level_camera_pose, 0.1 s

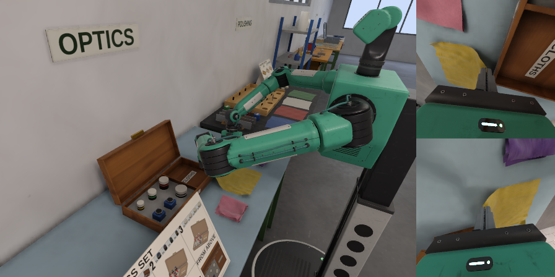R 175 751 1218, 2 95 -32, 89 -16 -43, 2. L 77 751 1019, 29 94 17, -86 18 47, 2. Base. Camera 829, 3 48 88, 100 -6 0
R544688555502595468589484457002 L519688505529594517414518547002 B500500500

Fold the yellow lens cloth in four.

R546688554500595470589486456000 L521688504526595518413515547000
